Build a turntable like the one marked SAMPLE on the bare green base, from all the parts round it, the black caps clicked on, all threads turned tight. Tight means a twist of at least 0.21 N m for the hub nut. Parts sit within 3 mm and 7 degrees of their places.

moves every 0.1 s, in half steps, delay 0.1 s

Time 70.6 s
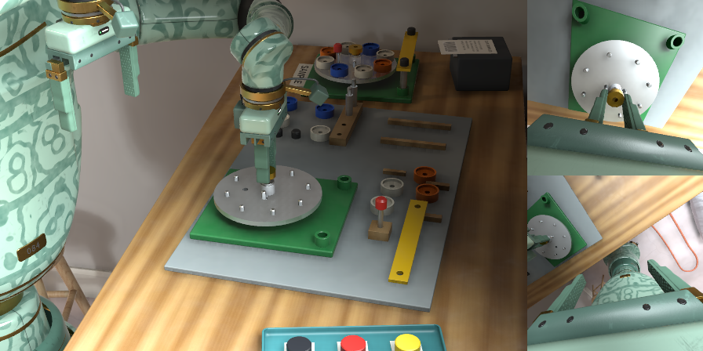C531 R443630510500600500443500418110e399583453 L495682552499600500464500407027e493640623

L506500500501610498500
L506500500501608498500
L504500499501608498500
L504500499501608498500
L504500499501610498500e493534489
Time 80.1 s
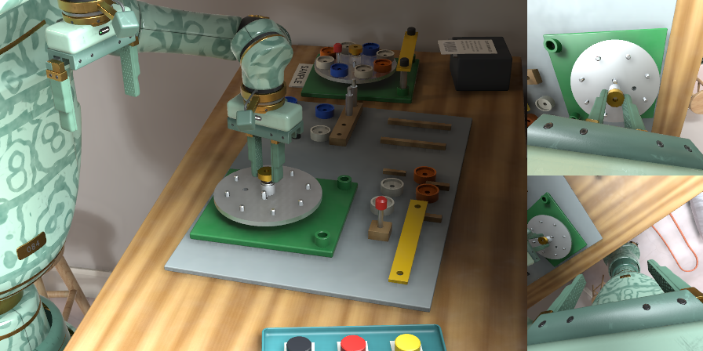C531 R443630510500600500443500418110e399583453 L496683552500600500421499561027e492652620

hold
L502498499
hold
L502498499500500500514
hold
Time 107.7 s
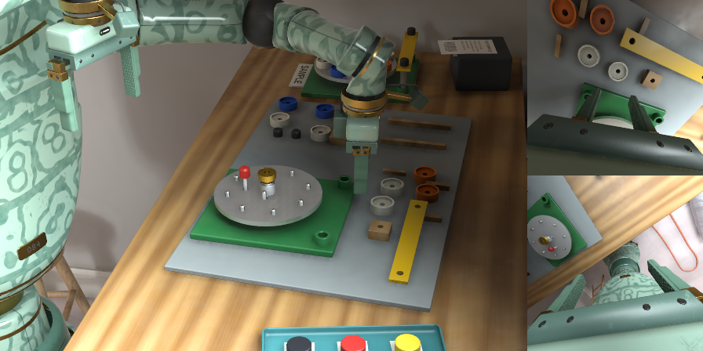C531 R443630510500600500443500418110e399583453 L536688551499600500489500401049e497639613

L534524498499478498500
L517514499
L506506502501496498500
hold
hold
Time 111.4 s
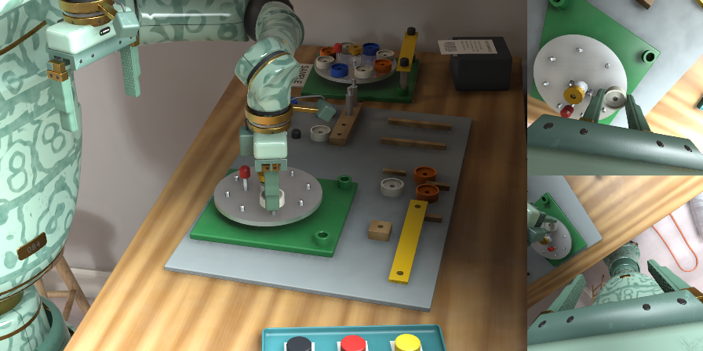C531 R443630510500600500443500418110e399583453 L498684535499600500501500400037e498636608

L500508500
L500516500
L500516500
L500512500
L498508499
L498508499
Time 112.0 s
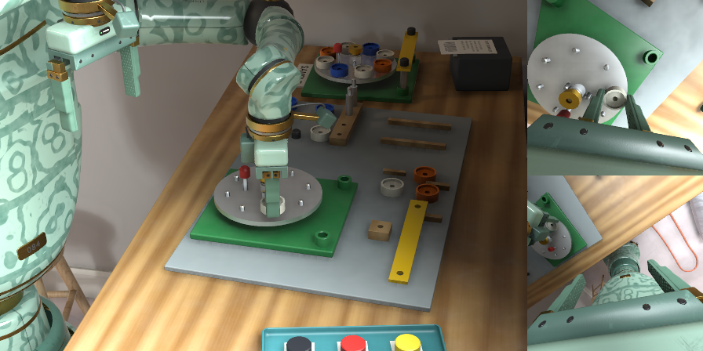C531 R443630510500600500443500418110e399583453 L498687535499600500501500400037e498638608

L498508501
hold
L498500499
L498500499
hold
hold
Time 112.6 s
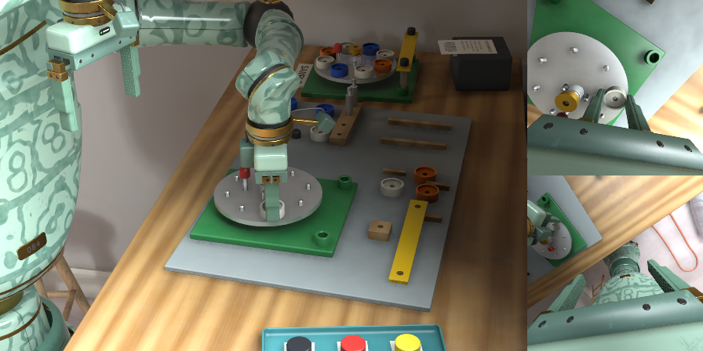C531 R443630510500600500443500418110e399583453 L498689535499600500501500400037e498639608

L500500500500500500510
L500500500500500500508
hold
hold
L499484502
L501460502
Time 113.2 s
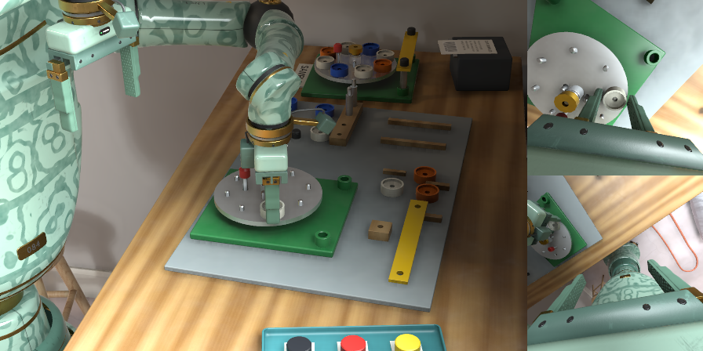C531 R443630510500600500443500418110e399583453 L498689535499600500500500400045e498639608

L523454515500500500505
L557468534
L580486547
L589502552
L591510553
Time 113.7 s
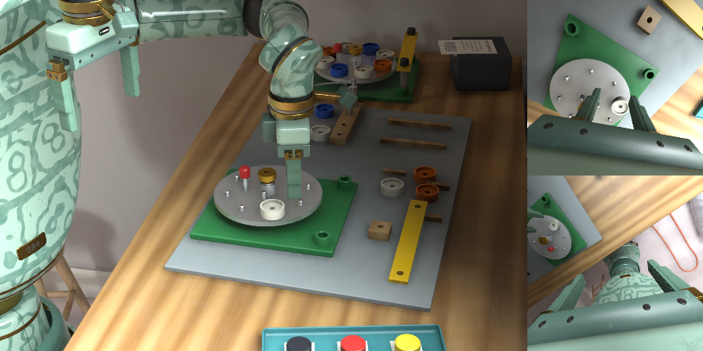C531 R443630510500600500443500418110e399583453 L509681542499600500500500400050e497634613

L593514553
L591518553
L591520553
L584520548
L575522542
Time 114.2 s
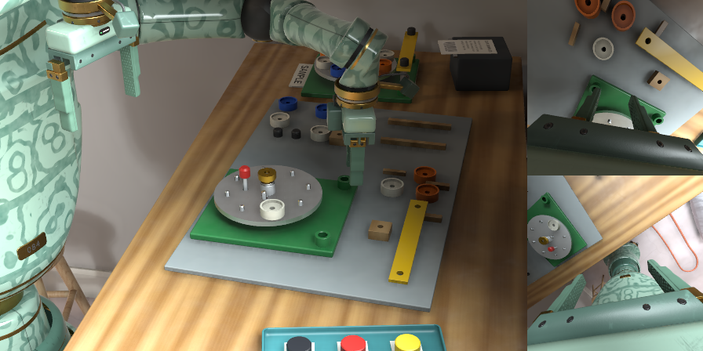C531 R443630510500600500443500418110e399583453 L534685556499600500500500400050e496638617

L559522533
L539524522
L523518513
hold
hold
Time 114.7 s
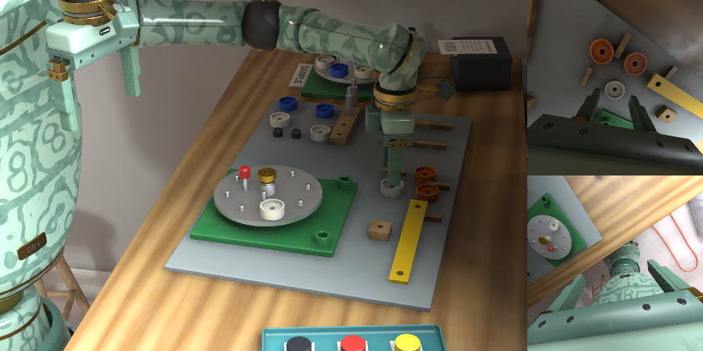C531 R443630510500600500443500418110e399583453 L548691564499600500500500400050e496641615

hold
hold
L500512500
L500526500
L498528499
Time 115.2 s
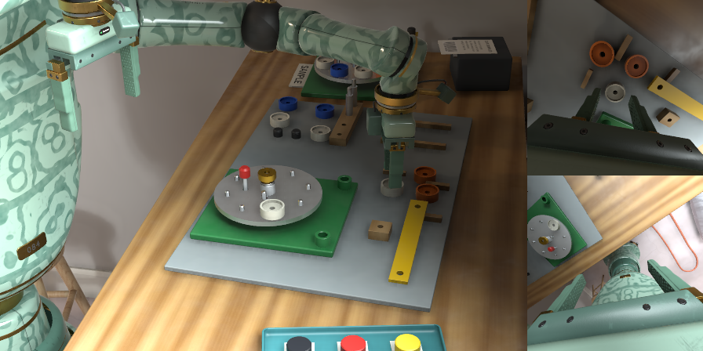C531 R443630510500600500443500418110e399583453 L548694565499600501501501400050e496641615

L498522499
L498514499
L500508500
hold
hold
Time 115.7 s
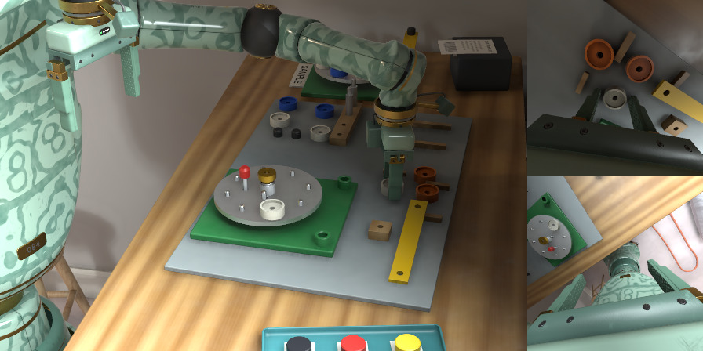C531 R443630510500600500443500418110e399583453 L548698565500600500500500400050e495644614

L498498499498500499479
hold
hold
hold
L499496502
L498480501500500500490
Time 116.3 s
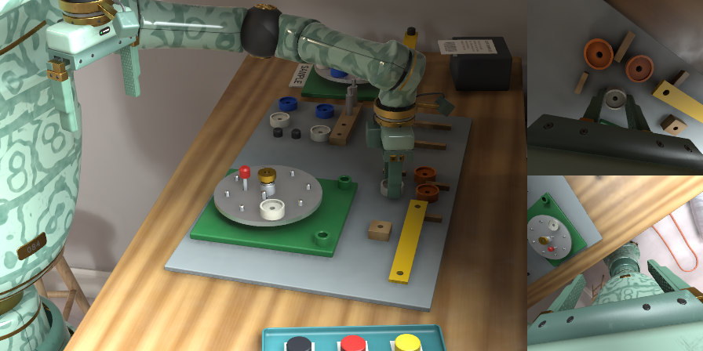C531 R443630510500600500443500418110e399583453 L548698564500600500500500400036e495644615

L490464497
L467456490
L442458485
L423460479502500501500
L415460476
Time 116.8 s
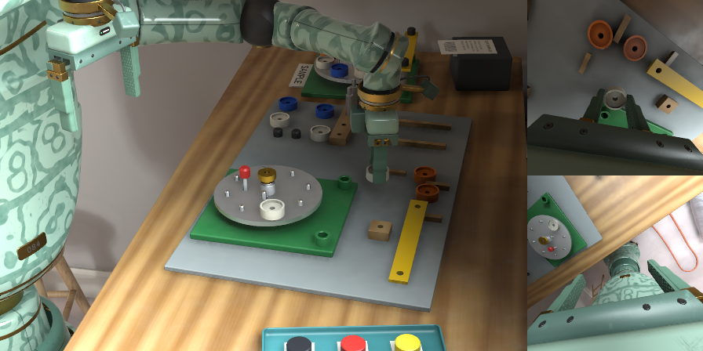C531 R443630510500600500443500418110e399583453 L539689562501600500501500400036e495641619

L411464475
L413470476
L419482478
L431494481
L452506487
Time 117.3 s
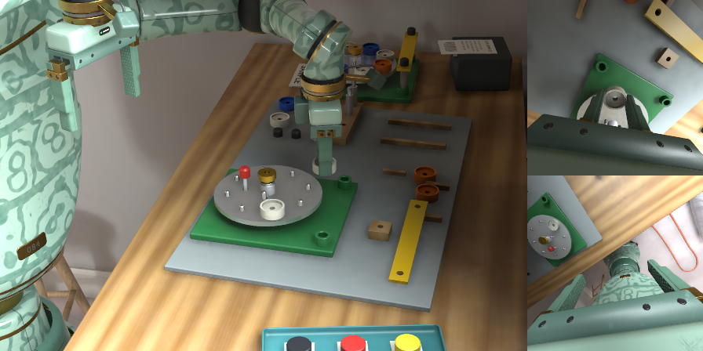C531 R443630510500600500443500418110e399583453 L517682555501600500501500400036e494636623

L471514491
L487512496
hold
hold
hold
L500508500
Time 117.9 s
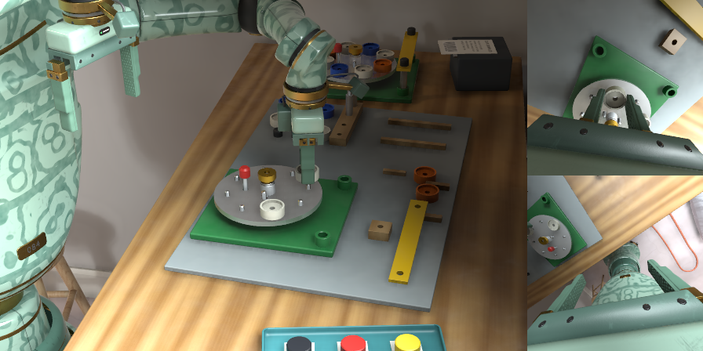C531 R443630510500600500443500418110e399583453 L512684554500600500501500400036e494637623

L500516500
L500516500
L500512500
L500510500
L499508502
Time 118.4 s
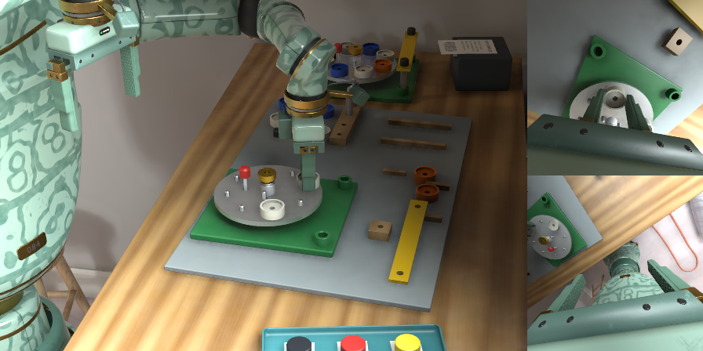C531 R443630510500600500443500418110e399583453 L512687554500600500501500400036e493638623

L499506502
L499504502
hold
hold
L498500499500500500510
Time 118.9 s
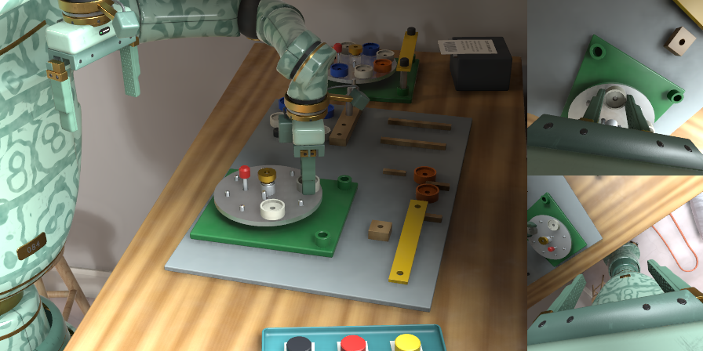C531 R443630510500600500443500418110e399583453 L512689554500600500501500400036e493639624

L498500499500500500508
hold
hold
L499484502
L499460502
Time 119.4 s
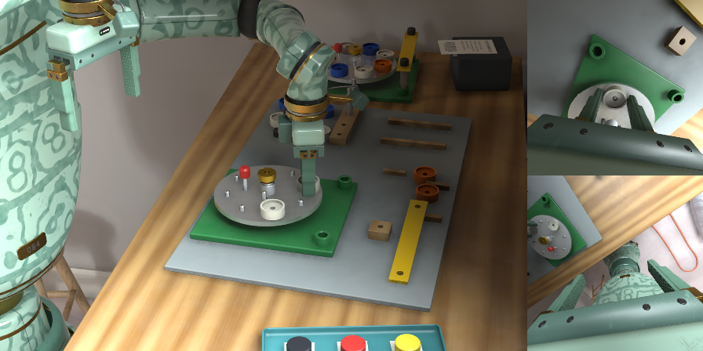C531 R443630510500600500443500418110e399583453 L512689554500600500501500400044e493639624

L497450524500496500506
L495462565500492500500
L492482594500492500500
L493494606500490500500
L492500608499490502500
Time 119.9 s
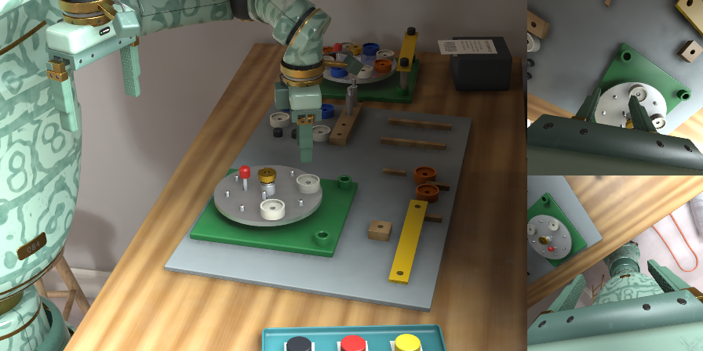C531 R443630510500600500443500418110e399583453 L511680569500600500506500400050e488634635

L492504610501490502500
L492506608502490501500
L493510606500490500500
L492512608500490500500
L492512608502490501500
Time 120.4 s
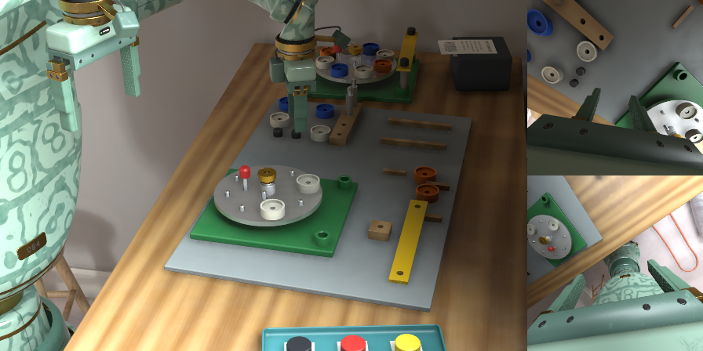C531 R443630510500600500443500418110e399583453 L510682599500600499516499401050e470629657

L493512606502490501500
L493512606500490500500e429484535
L491514606500490500500e430492531
L493516606500490500500e439492523
L493516598500490500500e447492517
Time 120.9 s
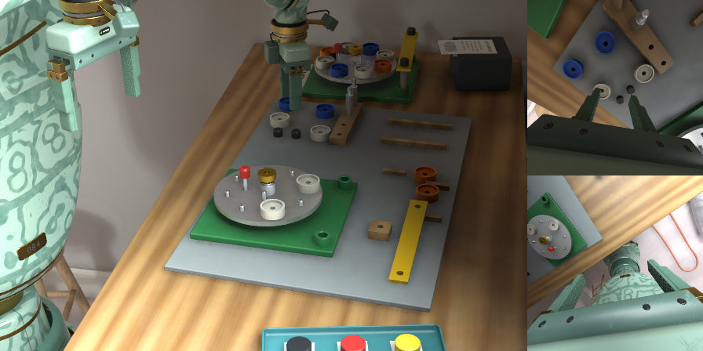C531 R443630510500600500443500418110e399583453 L508686628500600499525500403050e449623668

L495516586502490501500e459498513
L496518570502490499500
L498520549501490498500
L498516529500492500500
L498506512
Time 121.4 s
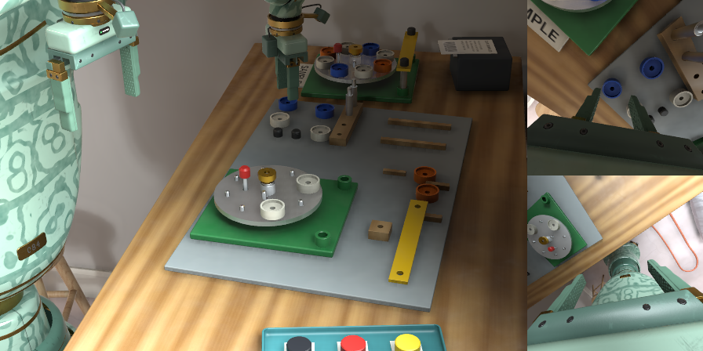C531 R443630510500600500443500418110e399583453 L506691648500600500534499406050e439622671

hold
hold
hold
L500512500
L500524500
L500526500500498500500
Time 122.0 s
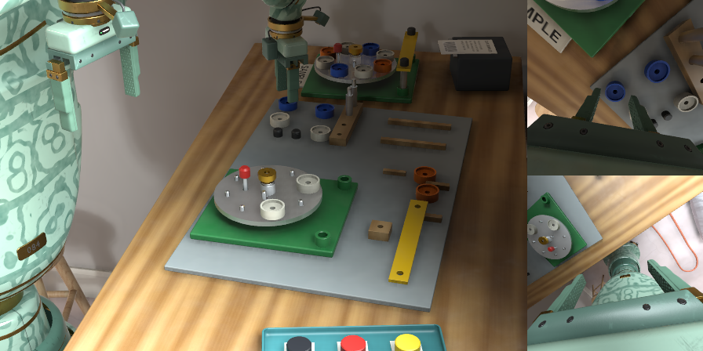C531 R443630510500600500443500418110e399583453 L506693649500600500534500406050e439623671

L500522500
L500516500
L500510500
hold
hold
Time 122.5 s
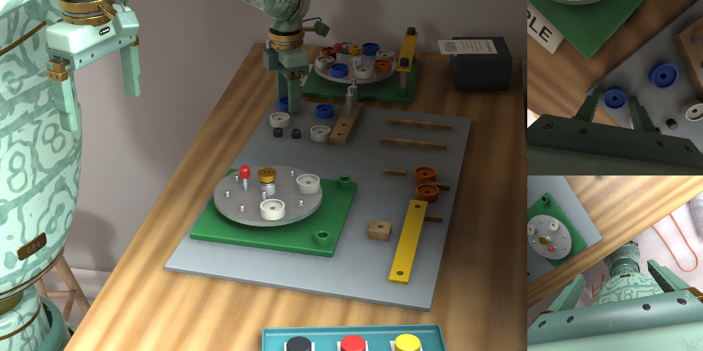C531 R443630510500600500443500418110e399583453 L506698649500600500535500406050e440623671

L498498499501500498479
hold
L500498500500500500500
hold
L498496499
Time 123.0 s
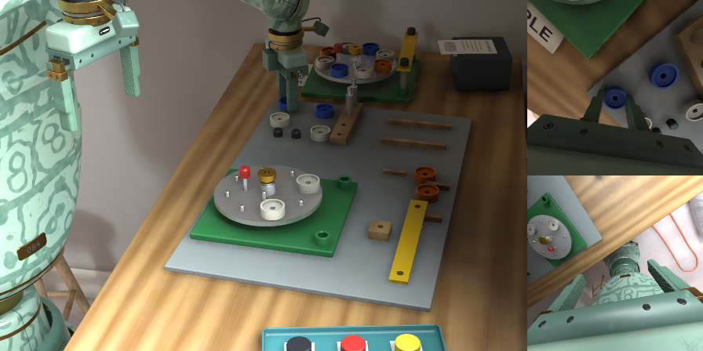C531 R443630510500600500443500418110e399583453 L506698649500600500535500406036e440623671

L497480495500500500490
L494462484
L491460455e500494500
L485464424e511496497
L482468407e525496493
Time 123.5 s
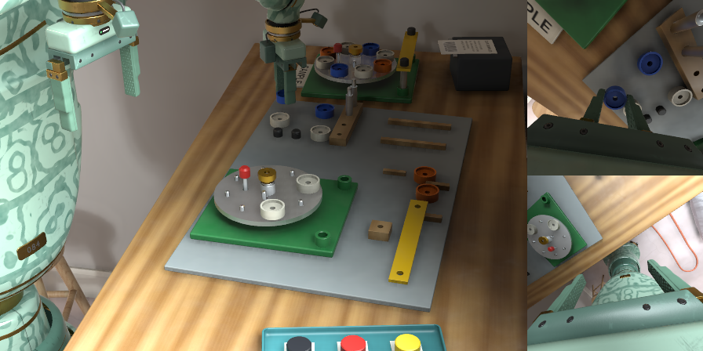C531 R443630510500600500443500418110e399583453 L505691642501600500535500406036e439622671

L478472399e535498490
L479474397e541502487
L479476396
L480476394
L479478396
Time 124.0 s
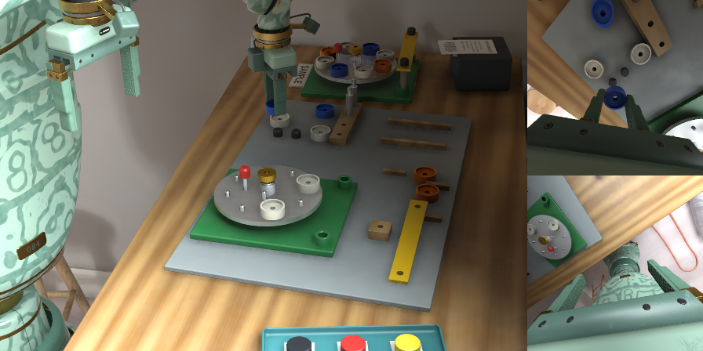C531 R443630510500600500443500418110e399583453 L500683613501600500535500406036e449622668

L479478397
L479478396
L479478396
L479480396
L480480394500500500500e587532413
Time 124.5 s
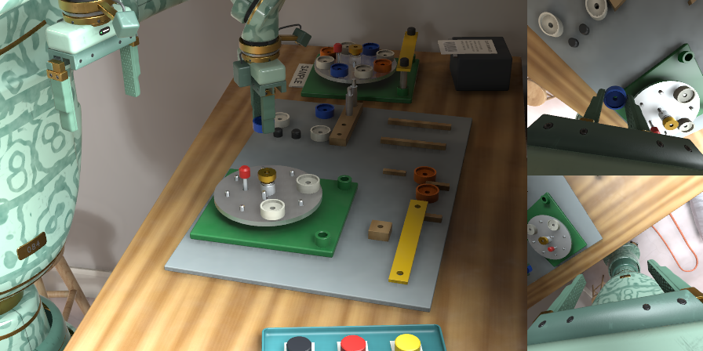C531 R443630510500600500443500418110e399583453 L494678585500600500535500406036e470628656

L481482392
L481486392
L478490393
L477494395
L478502399
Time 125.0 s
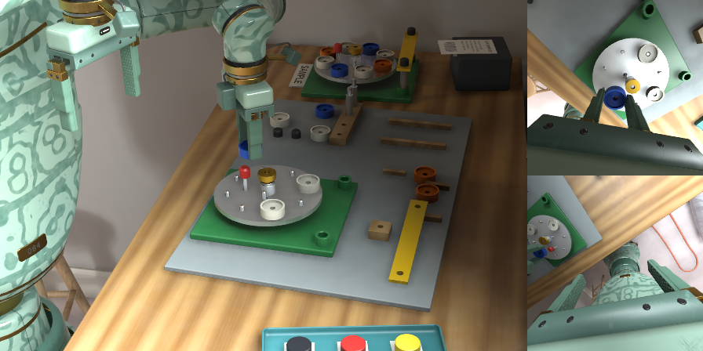C531 R443630510500600500443500418110e399583453 L489674555500600501535501406036e492634628

L484520416
L491538441
L494544471
L498540493
L499524502
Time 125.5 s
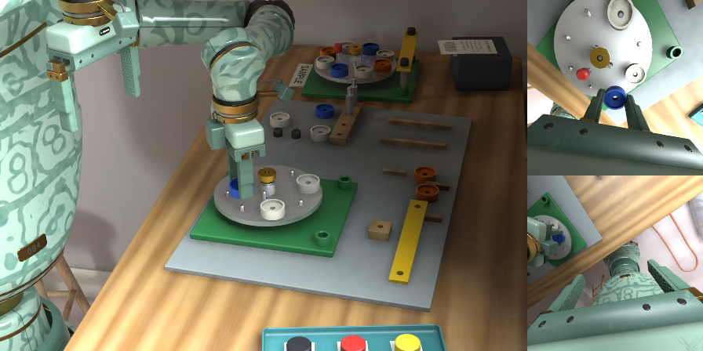C531 R443630510500600500443500418110e399583453 L486682538500600501535501406036e498638609

hold
hold
hold
L499508502
L498516501
L498516501
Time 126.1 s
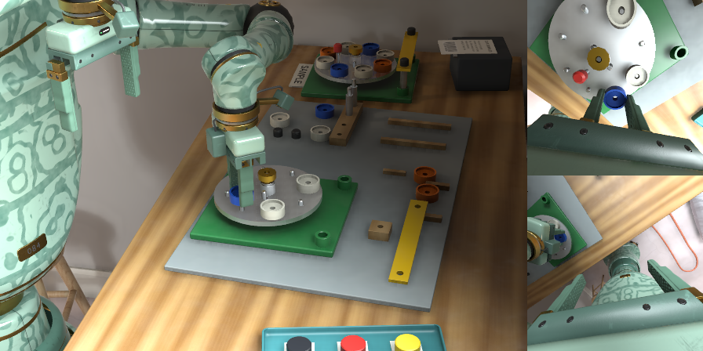C531 R443630510500600500443500418110e399583453 L486684539500600500535500406036e497641609

L500512500
L500508500
L498508501
L498508501
hold
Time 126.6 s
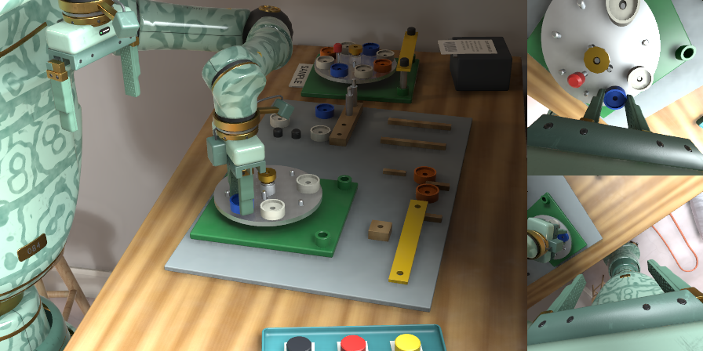C531 R443630510500600500443500418110e399583453 L485688539500600500535500406036e497643610

hold
hold
L500500500500500500510
L500500500500500500509
hold
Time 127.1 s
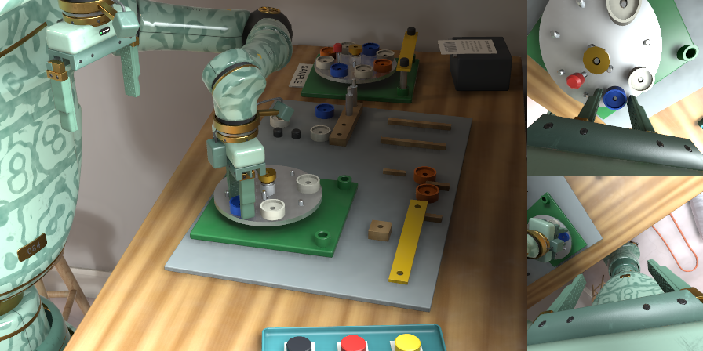C531 R443630510500600500443500418110e399583453 L485689539500600500535500406046e497644610

hold
L498486501
L498462501
L501442511
L503434530
L508444557500498500505
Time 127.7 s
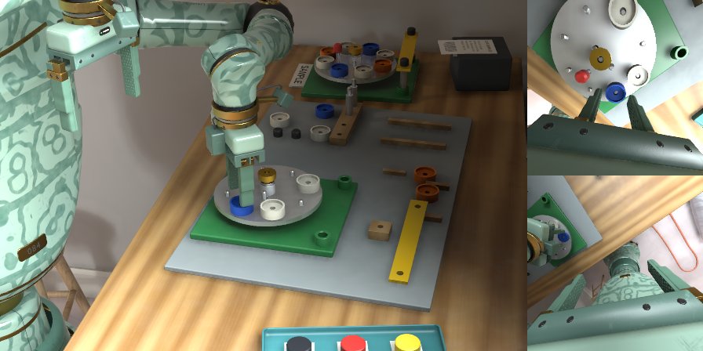C531 R443630510500600500443500418110e399583453 L486682539500600500535500406045e497639610

L514466584
L518486599500498500500
L517498601
L517504603502498501500
L517510603
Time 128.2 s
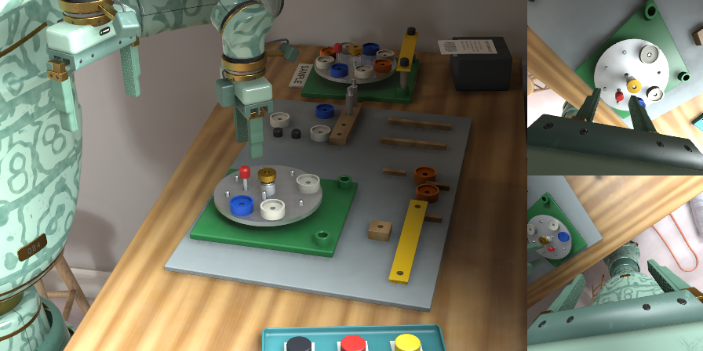C531 R443630510500600500443500418110e399583453 L490673561500600499537499407050e490633633

L517512603502498501500
L517514601
L518516599500496500500
L518518599
L517520601
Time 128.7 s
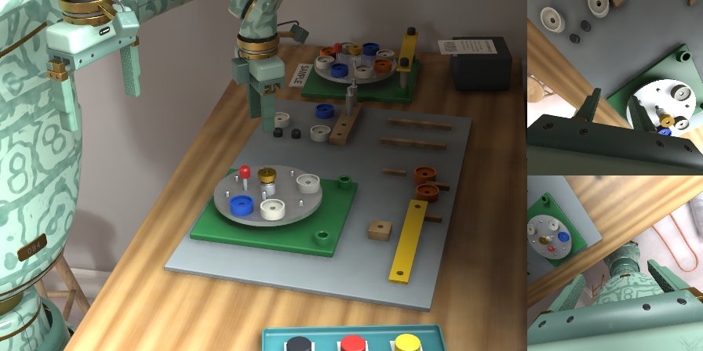C531 R443630510500600500443500418110e399583453 L495677589500600499539500408050e469628657

L516520599502498501500
L516522599
L517524597501498498500
L517528589501496498500
L515530576
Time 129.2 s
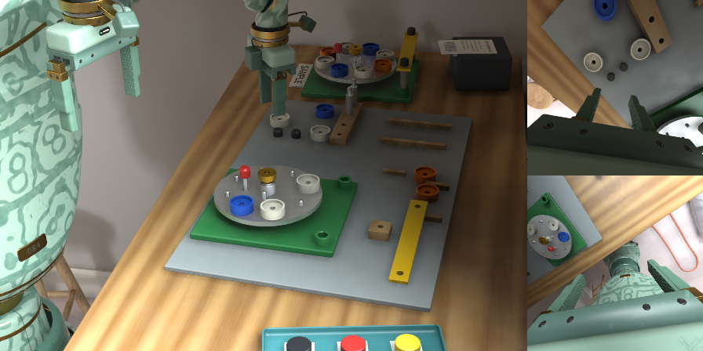C531 R443630510500600500443500418110e399583453 L499683617500600500541500409050e448622668

L510530557500498500500
L506528535
L503522518
hold
hold
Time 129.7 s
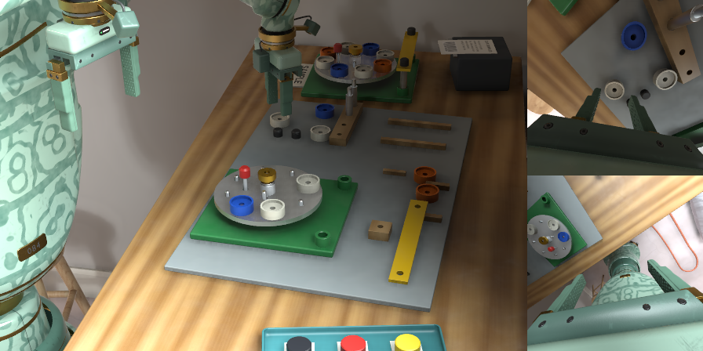C531 R443630510500600500443500418110e399583453 L502691631500600500542500409050e442622670

hold
hold
L500512500
L500526500
L500528500
L500522500
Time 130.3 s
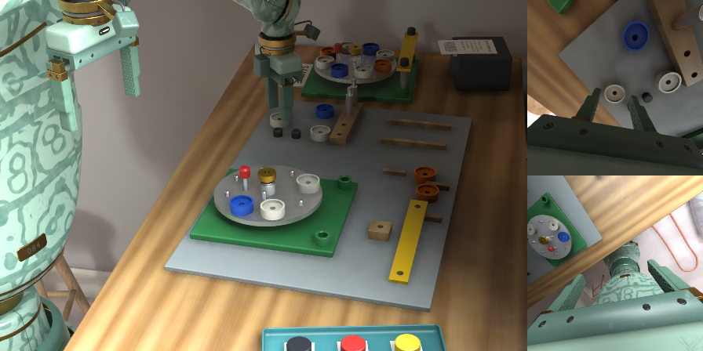C531 R443630510500600500443500418110e399583453 L502694631500600500542500409050e443622670

L498514499
L498508499
L498504499500498500500
hold
L499500502
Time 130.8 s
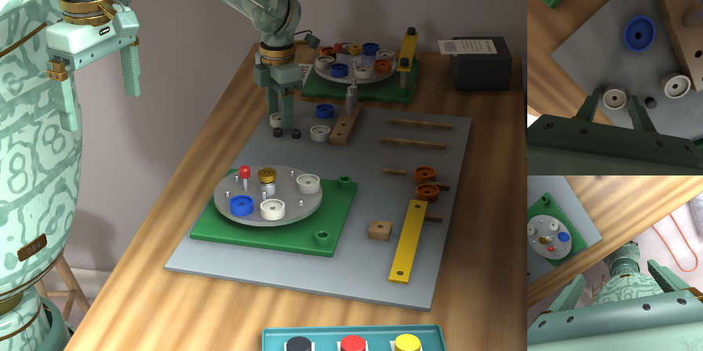C531 R443630510500600500443500418110e399583453 L502698631500600500543500410050e444623670

L499500502500500500479
hold
hold
hold
L499496498
L499480496500500500490
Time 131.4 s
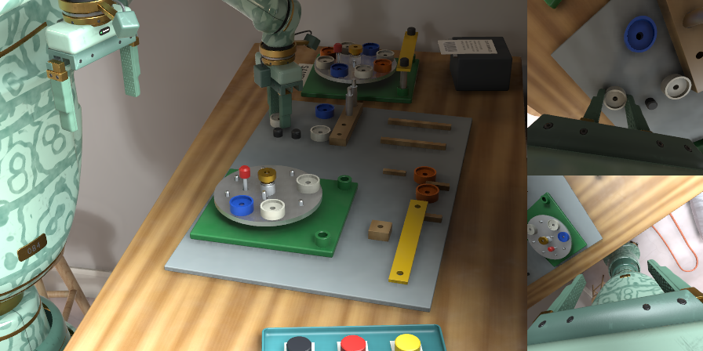C531 R443630510500600500443500418110e399583453 L502698631500600500543500410036e444623670

L497462489
L494456465
L490460436e525504493
L488466415e544512486
L489468407
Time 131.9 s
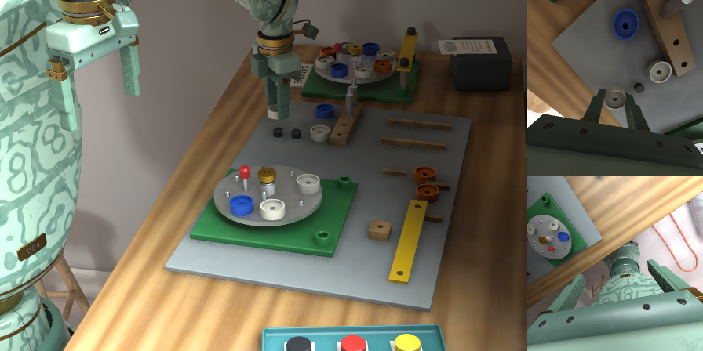C531 R443630510500600500443500418110e399583453 L501690623500600500543500410035e446622669

L485472404
L486476402
L488476402
L488478402500500500500
L486484402
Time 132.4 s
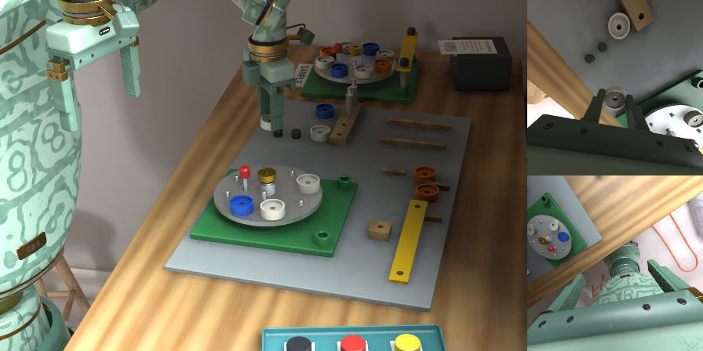C531 R443630510500600500443500418110e399583453 L498682596500600500543500410035e464626661

L487490404
L489498413
L491506426
L492516450
L494520471
